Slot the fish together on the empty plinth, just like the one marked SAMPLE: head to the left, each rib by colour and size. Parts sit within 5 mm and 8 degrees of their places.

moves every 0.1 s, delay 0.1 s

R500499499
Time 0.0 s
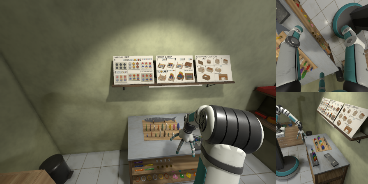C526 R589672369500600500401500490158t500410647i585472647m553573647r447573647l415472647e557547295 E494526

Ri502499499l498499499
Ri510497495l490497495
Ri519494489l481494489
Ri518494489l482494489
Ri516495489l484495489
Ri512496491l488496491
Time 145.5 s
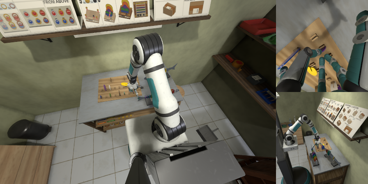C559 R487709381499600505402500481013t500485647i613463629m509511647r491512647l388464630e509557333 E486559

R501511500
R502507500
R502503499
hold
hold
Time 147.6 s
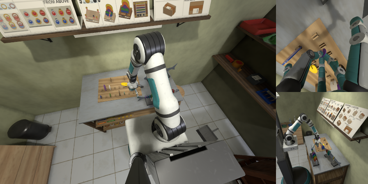C559 R487705381499600505402500481002t500493646i602467637m507507648r494507648l399467639e511554331 E486559

Ri495502503r506493495l507502504
R502497500i495502503
R504487500i495502503
R508476502i496501503m494494495l503501501
R518468508500499500500i496501502l503501501
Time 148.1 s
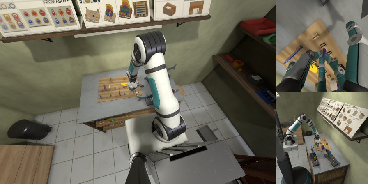C559 R488701381499600505402500481002t500493646i594470642m507507648r494507648l407470643e513551328 E486559

R528466514500498501500i495501503l503501501
R537470518500497501500
R543476520500496500500
R546481521500496500500
R547485523500496500500
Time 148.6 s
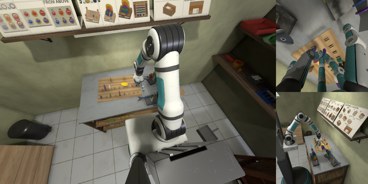C559 R506686391498600505403499476001t500492646i589471645m506507648r494507648l410471645e526544324 E486559

R548488523500496500500
R548490523500497500500
R548492523500497500500
R548494523501496500500
R548495524501496501500
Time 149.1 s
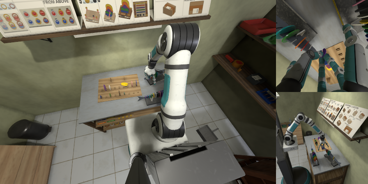C559 R532680404496600505405498469001t500493646i589471645m506507648r494507648l410471645e538547328 E486559

R548496524500497501500
R548496525500497500500
R547497525501496500500
R547498525501496500500
R547498525501496500500
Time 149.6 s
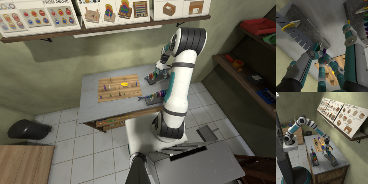C559 R558679418494600505407496462001t500493646i589471645m506507648r494507648l410471645e550555336 E486559

R546499526501496500500
R545500527500497500500
R545500529500497500500
R543501530501498500500
R538502530
